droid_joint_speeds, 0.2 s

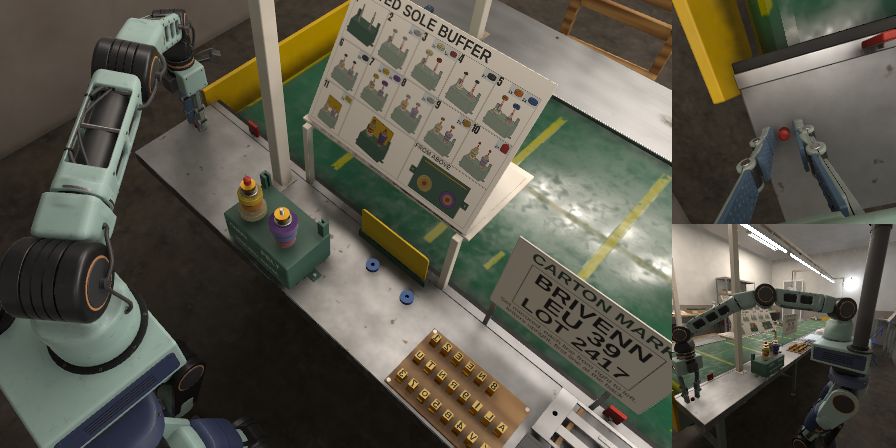R joints -41 78 12 43 -14 60 49, 507 481 23, 0 1 -100, 2 -100 -1, 28. Torso joints 397. Base. Camera 36 -508 1060, 40 41 -82, 72 -70 0

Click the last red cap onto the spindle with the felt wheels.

[0.00, 0.00, 0.00, 0.00, 0.00, 0.00, -0.02, 0.95, 0.000, 0.000, 0.000, 0.00]
